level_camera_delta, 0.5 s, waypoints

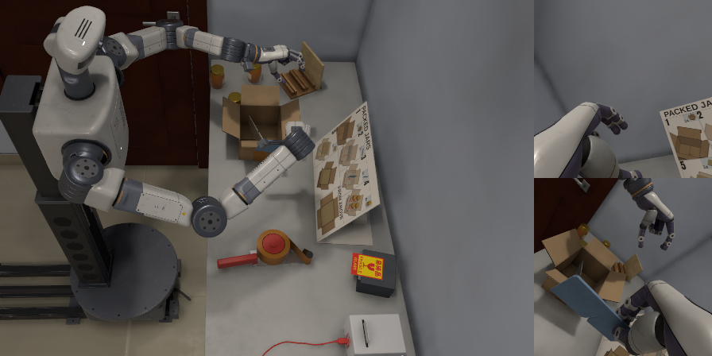R 167 1284 1043, 10 98 17, -1 -17 98, 0, tips 16 38 124, 25 52 126, 7 52 125, -10 43 56, -22 42 51. L 167 1208 1288, 61 79 -8, -77 55 -32, 61, tips 15 -8 125, 23 -84 125, 6 -85 125, -10 -40 66, -22 -39 60. Base. Camera 1550, 6 81 58, 100 -7 0

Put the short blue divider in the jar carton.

R498506517482489471500t502512496i498494498m499494497r500499500l501499500 L500500500500500500501t500501500i500500500m500500500r500500500l500500500 B500500500
